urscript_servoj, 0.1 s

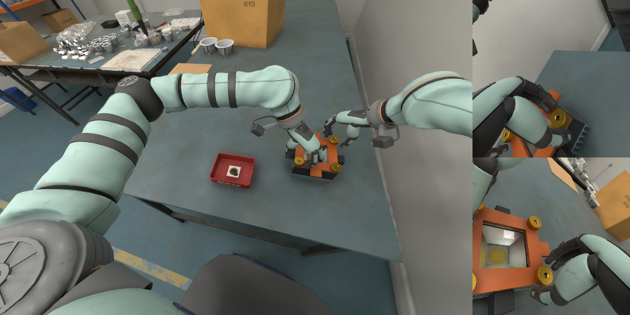R joints 93 61 -73 101 99 -58 26, 584 -89 89, 0 -1 -100, 61 79 -1, 37, tips 13 15 104, 18 64 105, 3 64 105. L joints 95 48 -72 100 128 -68 -18, 482 -5 90, 0 1 -100, 23 97 1, 37, tips 13 -14 104, 18 -64 105, 3 -64 105. Torso joints 132. Base. Camera 215 32 465, 49 29 -82, 36 -92 -11
servoj([1.6219, 1.0562, -1.2695, 1.7613, 1.7350, -1.0107, 0.4587]) # right
rq_move(138) # right
set_thumb([0.013, 0.015, 0.104]) # right
set_index([0.018, 0.064, 0.105]) # right
set_middle([0.003, 0.064, 0.105]) # right
servoj([1.6614, 0.8354, -1.2507, 1.7482, 2.2285, -1.1880, -0.3170]) # left
rq_move(138) # left
set_thumb([0.013, -0.014, 0.104]) # left
set_index([0.018, -0.064, 0.105]) # left
set_middle([0.003, -0.064, 0.105]) # left
set_torso([0.132])
set_base([0.000, 0.000, 0.0000])

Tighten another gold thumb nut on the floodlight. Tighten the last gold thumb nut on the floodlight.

servoj([1.5599, 0.9732, -1.1485, 1.5378, 2.1910, -1.1993, -0.2574]) # right
set_thumb([0.013, 0.014, 0.104]) # right
servoj([1.7408, 0.9225, -1.3744, 1.9424, 1.7996, -0.9388, 0.3146]) # left
rq_move(136) # left
set_base([0.000, 0.000, -0.0001])
